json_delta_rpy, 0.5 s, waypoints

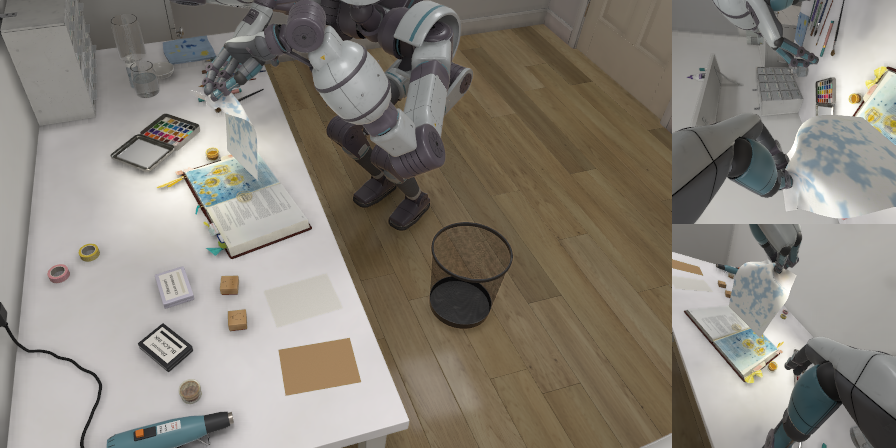R 670 -5 930, 0 0 -100, 100 0 0, 119, tips 21 -14 152, 30 130 154, 6 130 155. L 920 168 1053, 82 -11 -56, 14 99 1, 0, tips 21 -48 154, 30 -65 156, 9 -60 154. Camera 1570 1159 1773, -52 -49 -70, -69 72 0

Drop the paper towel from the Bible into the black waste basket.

{"right": {"position": {"x": -0.4, "y": 0.0, "z": 0.3}, "rotation": {"roll": -0.1, "pitch": 0.0, "yaw": 0.0}}, "left": {"position": {"x": -169.9, "y": 100.3, "z": -10.1}, "rotation": {"roll": -0.1, "pitch": 0.6, "yaw": -0.3}, "thumb": {"thumb_x": 4.5, "thumb_y": -36.9, "thumb_z": -16.9}, "index": {"index_x": -1.3, "index_y": 26.1, "index_z": -11.9}, "middle": {"middle_x": -1.8, "middle_y": 11.3, "middle_z": -5.9}}}
